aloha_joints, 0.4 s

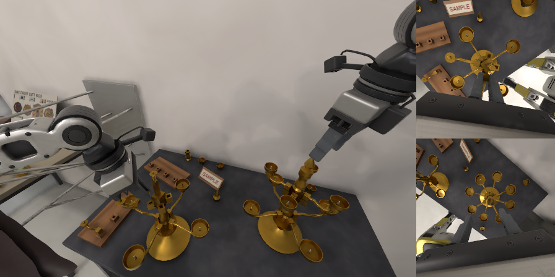R joints 135 78 -103 126 110 -99 29, 333 -299 369, 19 7 -98, 34 -94 0, 59. L joints 87 43 -84 114 92 -77 -7, 408 86 232, 6 -29 -96, -97 -22 0, 13. Torso joints 464. Base. Head -11 33. Camera 128 -17 558, 82 -16 -54, -19 -98 0
[1.524, 0.751, -1.469, 1.987, 1.604, -1.351, -0.114, 0.12, 2.351, 1.367, -1.801, 2.192, 1.919, -1.732, 0.513, 0.53, 0.464, 0.000, 0.000, 0.000, -0.193, 0.573]

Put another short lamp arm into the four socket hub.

[1.498, 0.758, -1.476, 1.991, 1.583, -1.325, -0.121, 0.00, 2.350, 1.367, -1.802, 2.192, 1.919, -1.732, 0.512, 0.53, 0.464, 0.000, 0.000, 0.000, -0.193, 0.573]
